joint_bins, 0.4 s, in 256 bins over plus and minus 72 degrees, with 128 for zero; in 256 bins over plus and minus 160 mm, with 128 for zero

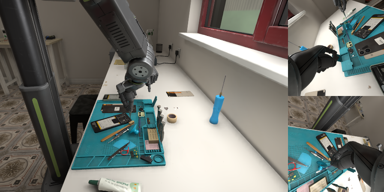R joints 44 76 -100 92 -56 41 45, 277 -376 882, 18 -2 -98, -43 90 -9, 1, tips 15 32 104, 20 43 106, 6 48 105, -8 35 51, -18 34 46. L joints 58 -2 -120 53 113 -18 -45, 421 -119 842, -6 0 -100, -13 99 1, 0, tips 28 -65 79, 24 -89 104, 5 -33 54, -8 -32 49, -18 -31 46. Torso joints 924. Base. Camera 189 -866 1180, 25 86 -45, 96 -26 2

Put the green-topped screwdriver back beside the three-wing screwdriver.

114 135 136 121 170 110 127 0 128 128 128 128 128 128 128 128 128 128 128 128 128 128 128 128 128 128 128 128 128 128 0 128 128 128 128 128 128 128 128 128 128 128 128 128 128 128 128 128 128 128
